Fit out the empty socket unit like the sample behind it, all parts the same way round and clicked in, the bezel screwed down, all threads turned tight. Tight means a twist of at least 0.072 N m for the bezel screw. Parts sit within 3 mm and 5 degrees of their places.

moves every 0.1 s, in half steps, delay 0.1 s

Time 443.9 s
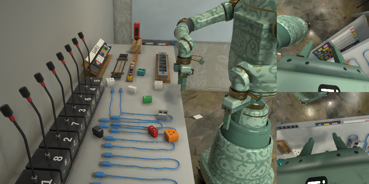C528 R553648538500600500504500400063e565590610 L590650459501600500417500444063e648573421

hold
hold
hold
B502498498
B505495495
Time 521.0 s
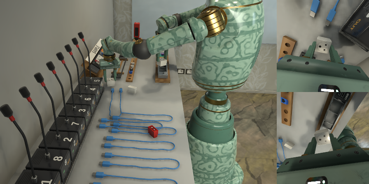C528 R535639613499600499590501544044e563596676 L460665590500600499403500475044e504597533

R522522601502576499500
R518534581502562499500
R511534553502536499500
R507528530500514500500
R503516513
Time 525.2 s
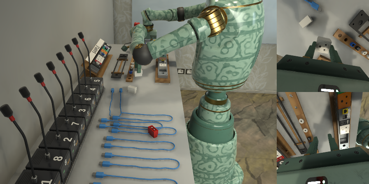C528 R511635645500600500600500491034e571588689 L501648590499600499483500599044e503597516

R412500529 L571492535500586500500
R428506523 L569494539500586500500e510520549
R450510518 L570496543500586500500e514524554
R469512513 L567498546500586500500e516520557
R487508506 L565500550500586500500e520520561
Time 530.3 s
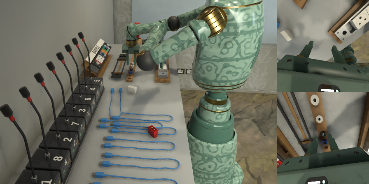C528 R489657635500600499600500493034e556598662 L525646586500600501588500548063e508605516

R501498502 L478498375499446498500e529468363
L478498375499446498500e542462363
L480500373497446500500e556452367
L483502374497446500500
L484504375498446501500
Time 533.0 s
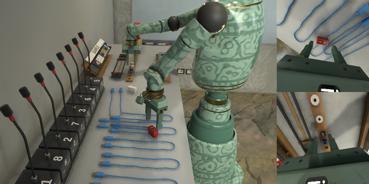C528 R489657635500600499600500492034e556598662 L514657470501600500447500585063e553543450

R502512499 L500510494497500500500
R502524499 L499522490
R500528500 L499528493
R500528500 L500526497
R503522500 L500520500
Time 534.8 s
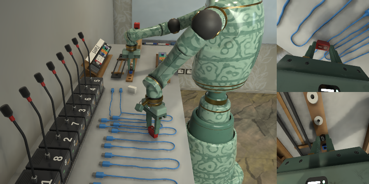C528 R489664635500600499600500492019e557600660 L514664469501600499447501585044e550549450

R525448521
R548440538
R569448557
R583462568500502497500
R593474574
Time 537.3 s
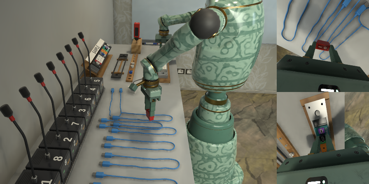C528 R543652679500600500600500491019e610593706 L511653490500600499473502596044e548549450

R500508500 L510482624502558499500
L514486626502556499500
R502506499 L514488626503556500500
L516488625500556500500e431616555
L517490624500558500500e425612581
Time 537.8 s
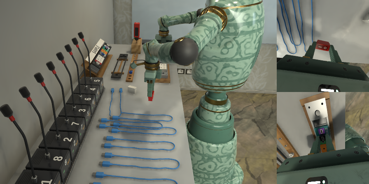C528 R543653679500600500600500491019e610593706 L514649524500600500527500596044e535573455

L519492625500558500500
L522494625500556500500
L522494625500556500500
L524496626500558500500
L527496626502558499500
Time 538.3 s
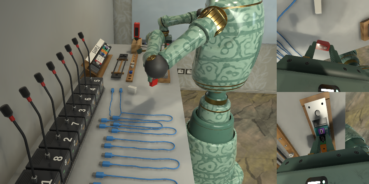C528 R543653679500600500600500491019e610593706 L520647558500600499573501568044e515598483

L530496626502556499500
L532498625502556499500e484526636
L533500624503558500500e501526632
L538504620503556500500e516524628
L538506617502554499500e526522622
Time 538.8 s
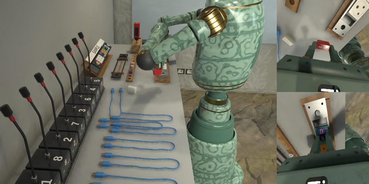C528 R543653679500600500600500491019e610593706 L528646592499600499598501520044e508606521

L539506603502542499500e532518604
L538508583503528500500e534516581
L530508558503514500500e529512554
L522508536e521510532
L511506517
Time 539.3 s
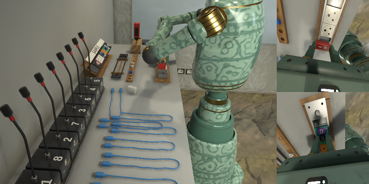C528 R543653679500600500600500491019e610593706 L537648615499600499600501491044e515609547

hold
hold
hold
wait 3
L499500498
hold
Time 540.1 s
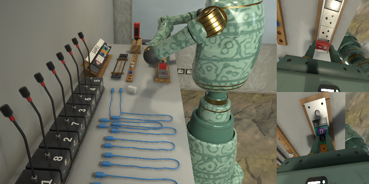C528 R543653679500600500600500491019e610593706 L538649616499600500600501491044e516610549

hold
hold
R500512500
R500520500
R500524500
R500528500
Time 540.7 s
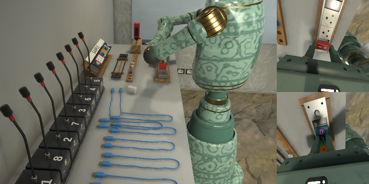C528 R543655679500600500600500491019e610594705 L538649616499600500600501491044e516610549

R501530502
R501524502
R501516502
R501506502
R500504500
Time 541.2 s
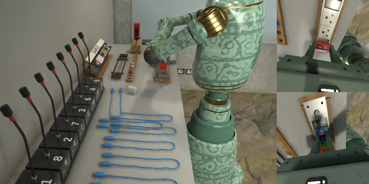C528 R543656679500600500600500491019e610594705 L538649616499600500600501491044e516610549

hold
hold
hold
R500504500500500500514 L503510500
L506520500
L506522500
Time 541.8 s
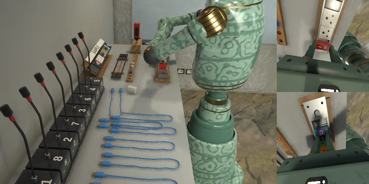C528 R543656679500600500600500491027e610594705 L538649616499600500600501491044e517611549

R502496499 L504520499
R500478500 L502516499
R495454497 L500512500
R471436480 L500510503
R443428459 L500510503
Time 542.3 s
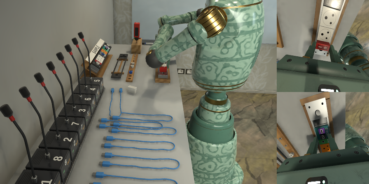C528 R543651679500600500600500491033e610592706 L539654616499600499600501491044e519614548

R418436443 L501518502
R404452432 L502526499
R396466428 L500532497
R394476427 L500534497
R393486428 L500538497e522526492
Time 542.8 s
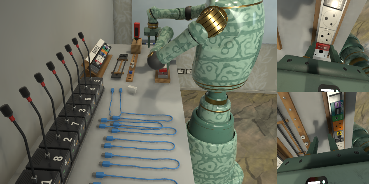C528 R521636663500600500600500491033e584588698 L539657617499600500600501491044e521616548

R393494431 L502538499
R405504439 L502530499
R421510449 L502520499
R444512464 L502518499
R464510478
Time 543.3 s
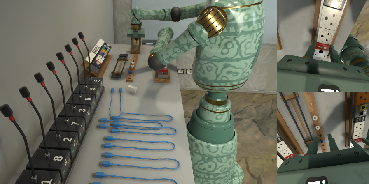C528 R495635645501600500600499491033e559587676 L539657617499600501600501491044e522617547

R482506491
R494504500
hold
hold
hold
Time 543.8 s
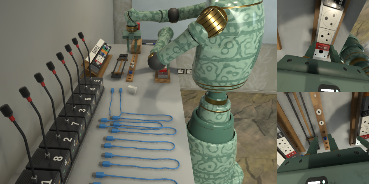C528 R490636642500600500600500491033e556587671 L539657617499600501600501491044e522617547

hold
R500500503
R498502504
hold
R500500503
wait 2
L502508499
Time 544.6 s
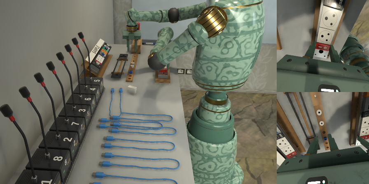C528 R490637642500600500600500491033e556587671 L539657617499600501600501491044e522617547

L502502499497500500510
L502500499497500500509
hold
hold
R502500499
L500502497
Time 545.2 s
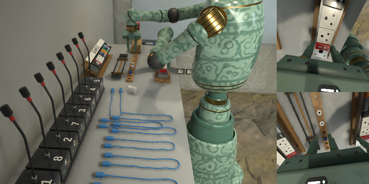C528 R490637643500600500600500491033e556587671 L539657617499600499600501491053e521617548

L499502496
L500502497
hold
L502500499
L502500499500500500460
L502500499500500500460
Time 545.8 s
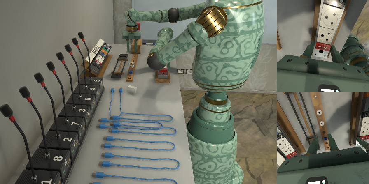C528 R490637642500600500600500491033e556587671 L539658616499600499600501491053e521617547

L502500499500500500490
L500500500500500500490
L500500500500500500490
L500508500
L502514499
L502522499
L502530499
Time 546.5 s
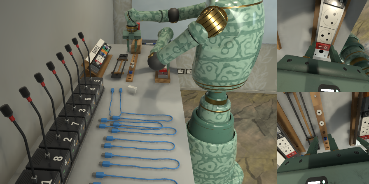C528 R490637642500600500600500491033e556587671 L539658616499600499600501491044e522617547

L502528499
L502524499
L502516499
L502508499e507510496
L502506499
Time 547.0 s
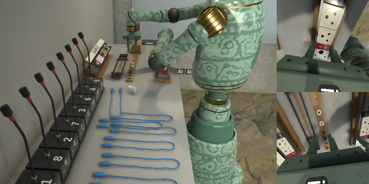C528 R490637642500600500600500491033e556587671 L539659616499600499600501491044e522618547

hold
hold
hold
R499500496 L502506499500500500514
R499502490
R499502480 L500502500
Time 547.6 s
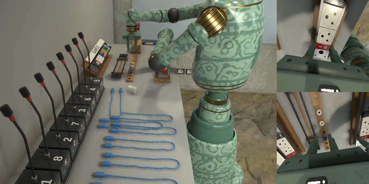C528 R490637642500600500600500491033e556587671 L539660616499600499600501491055e523618547

R499506467 L500500500
R496530449 L499482496
R494558434 L493462485500494500505
R495572441 L470458455500472500500
R498570460 L447464422500448500500
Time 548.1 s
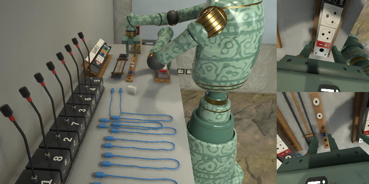C528 R489644631500600500600500491033e554590663 L538656615499600500600501493063e520616546

R499556477 L433472402500430500500e452470396
R500536487 L429480393500420500500e464472382
R500518494 L428486389500416500500e474470376
L426490387499414498500e487468375
L426492387499414498500e501466377
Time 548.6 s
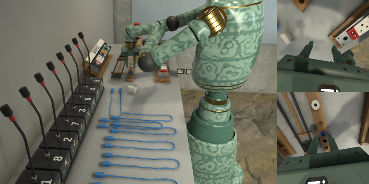C528 R488657625500600500600500491033e553596656 L521649589499600500584501554063e509607518

L426494387500416500500e513464382
L426494387498416501500e520464390
L428496389497416500500
L426498390500416500500
L426500390500416500500
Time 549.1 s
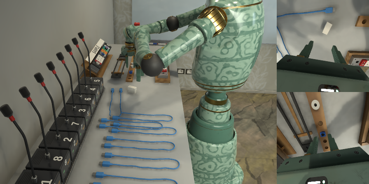C528 R488657625500600500600500491033e553597656 L500647559500600500519500598063e513598487

L428502389498418501500
L426502390498418501500
L427504391500418500500
L430504394500420500500
L437506406498434501500
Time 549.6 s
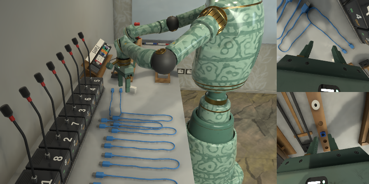C528 R488657625500600500600500491033e553596657 L478648525501600500437500578063e522585467

L447508422498452501500
L462508443498474501500
L476506462
L490504482
hold
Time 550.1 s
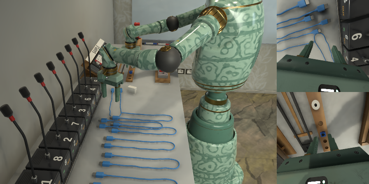C528 R488657625500600500600500491033e553596656 L467650509501600500416501555063e524584465

L500500500
hold
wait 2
R502498499 L501498502
R503498497 L503498503
hold
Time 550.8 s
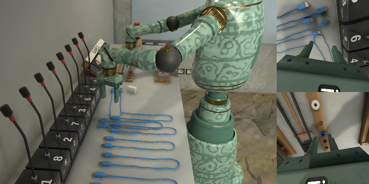C528 R488657625500600500600500491033e553596656 L467651509500600499417501555063e524584465

hold
hold
R500512500
R500524500 L502498499
R500528500
R501526502
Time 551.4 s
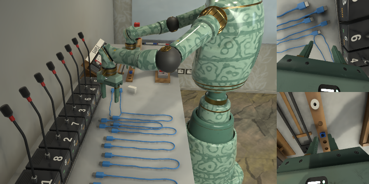C528 R488659625500600500600500491033e554598656 L467651509500600499417501555063e524584465

R502520499
R502514499
R500508500
hold
hold
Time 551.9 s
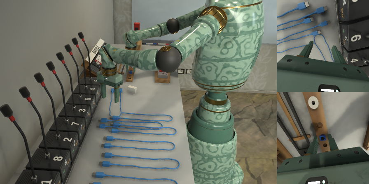C528 R488664625500600500600500491033e554600654 L467650509500600499417501555063e524584465

R503498500500500500467
hold
R500500500
hold
hold
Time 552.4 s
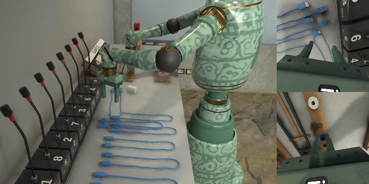C528 R488664625500600500600500491019e554600654 L467650509500600499417501555063e524584465

hold
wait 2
R503480500
R505456496
R519434482500502500500
R536422465500506500500
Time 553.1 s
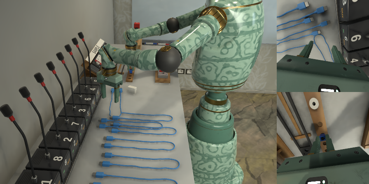C528 R489660624500600500600500491019e554598656 L467651509500600499417501555063e524584465

R555428444500508500500
R572442427499510498500
R583458415499510498500
R586468412499510498500
R587480411499508498500
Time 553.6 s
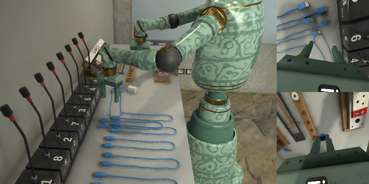C528 R504643609498600500599502484019e554593662 L467650509500600499417501555063e524584465

R586490415500508497500e488494473
R575498424499508496500e490500466
R562504437499506498500e493504470
R544510456
R527510473
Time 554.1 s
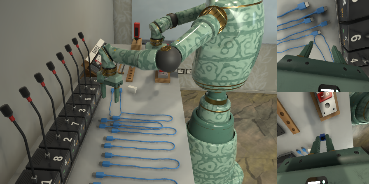C528 R525641588499600499597501477019e551592655 L467650509500600499417501555063e524583465

R513506487
hold
hold
hold
B500497501
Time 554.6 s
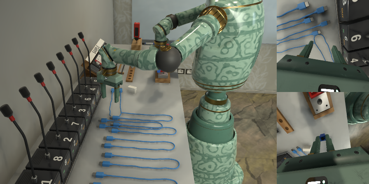C528 R528643584499600499597501477019e551593653 L467650509500600499417501555063e524584465

B502490503
B504479506
B505468509
B507458512
R504498502 B508449515
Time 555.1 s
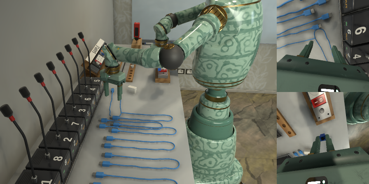C528 R531643595499600499598501479019e552593664 L472651518500600499415501553063e530584476

B509443517
B510439518
B511436518
B511436518
B511438518
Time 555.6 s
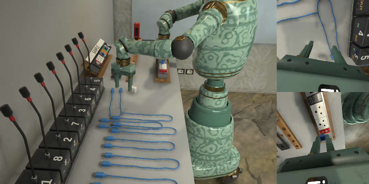C528 R537642619499600499599501485019e553593687 L482650539500600499412501548063e541584498

B510441517
B509446516
B508454513
B506463511
B504473508
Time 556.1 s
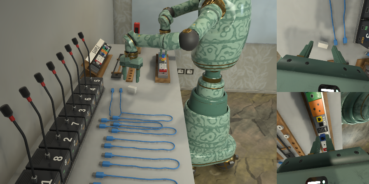C528 R540642644499600499600501491019e553593714 L491650561500600499410501543063e553584524

B503484505
hold
hold
hold
R501498502500502500500
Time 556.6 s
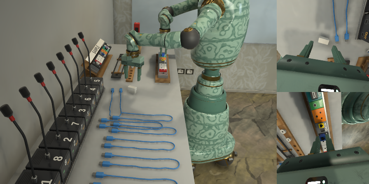C528 R541643648499600499600500492019e552593720 L492651565500600499409501542063e555584531

hold
hold
hold
R502500499
hold
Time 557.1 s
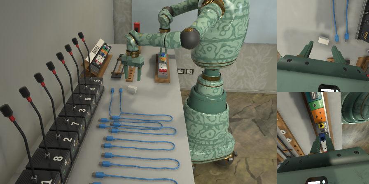C528 R541642649500600499600500491019e552593721 L492651565500600499409501542063e555584531

hold
R500512506 L500520506500506500500
R499526508 L498542510500512500500
R499530508 L498546510500510500500
R500524506 L500538506500506500500
R500512503 L501532502
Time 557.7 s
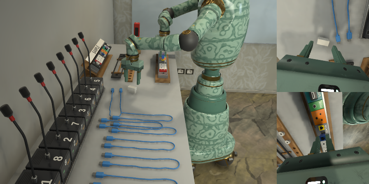C528 R541647650500600499600500491019e554596721 L492658566501600499412501547063e554587533

L502526499
R500500500 L502520499
L501514502
L501508502
L500502500
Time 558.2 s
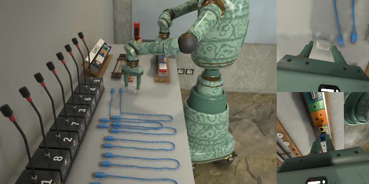C528 R540649650500600499600500491019e554597722 L492664566501600499412501548063e554590534

hold
hold
L500498500500500500460
L500498500500500500460
L501498502500500500460
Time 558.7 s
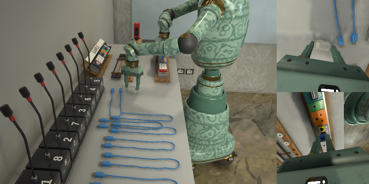C528 R540649650500600499600500491019e554597722 L492665566501600499412501548045e554590534

L503500500500500500490
L502500499500500500490
L500500500500500500490
hold
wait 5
R503506500504500499500
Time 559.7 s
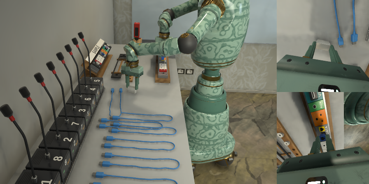C528 R540649650499600499600500491019e554597722 L492665566501600499412501548044e554591535

R504512499507498499500
R503514500
R501512502503500500500
R500510500
R502508499
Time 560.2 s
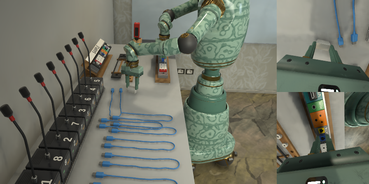C528 R541652650500600503600500492019e554598720 L492665566501600499412501548044e554591535

R502508499
R500508500
hold
hold
R501512502
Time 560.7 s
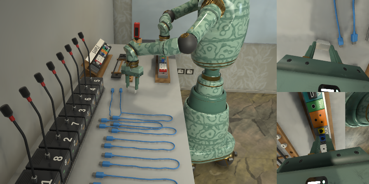C528 R541653650500600503600500492019e555599719 L492665566501600499412501548044e554591535

R501520502
R500522500
R500524500
R500526500
R501522502
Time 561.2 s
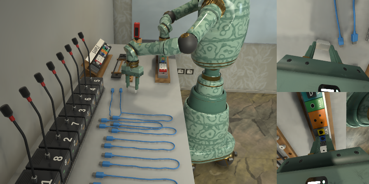C528 R541656650500600503600500492019e556600719 L492665567501600499412501548044e554591535

R501514502 L499500498
R501504502
R501502502e504508499
hold
hold
R501502502502500499514 L503478503
